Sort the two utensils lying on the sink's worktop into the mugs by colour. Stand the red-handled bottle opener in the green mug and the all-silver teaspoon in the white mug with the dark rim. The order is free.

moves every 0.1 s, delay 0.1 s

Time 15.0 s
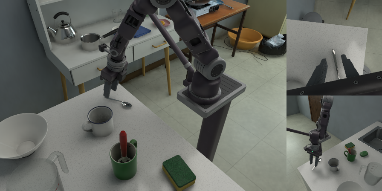C541 R464660439475596515552500586039e511548407

R497514501
R498512501
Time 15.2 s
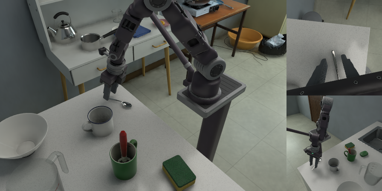C541 R464664439475596515552500586039e508550407

R499510501
R499507501
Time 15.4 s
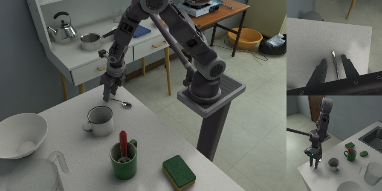C541 R463666440475596515552500586039e506551408

hold
R500501500500500500460
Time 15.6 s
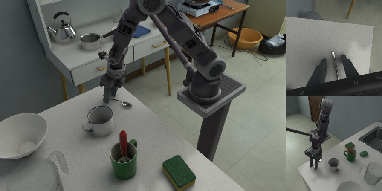C541 R463667440475596515552500586039e506551408

hold
hold
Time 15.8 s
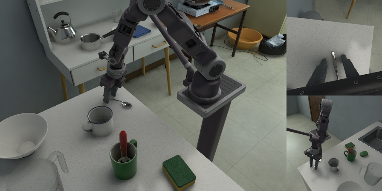C541 R463667440475596515552500586039e506551408

hold
hold
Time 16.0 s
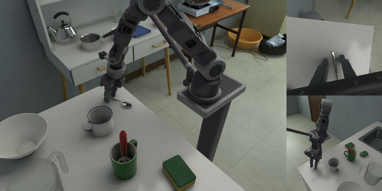C541 R463667440475596515552500586011e506551408

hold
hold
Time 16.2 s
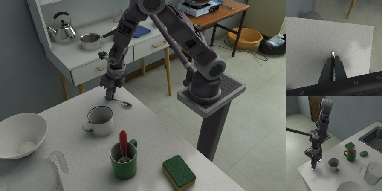C541 R463667440475596515552500586007e506551408

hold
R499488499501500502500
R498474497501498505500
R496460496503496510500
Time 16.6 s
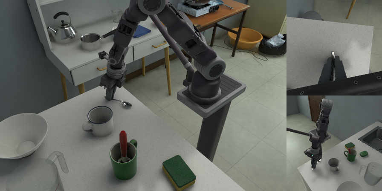C541 R463664440473595516551500586007e510549407

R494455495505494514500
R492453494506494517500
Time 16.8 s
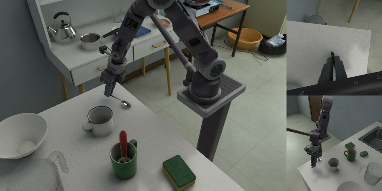C541 R462655439465592516548502588003e518544405

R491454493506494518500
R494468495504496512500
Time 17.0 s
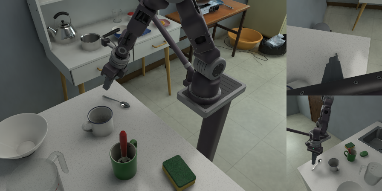C541 R461646437454587518544505590000e527540403

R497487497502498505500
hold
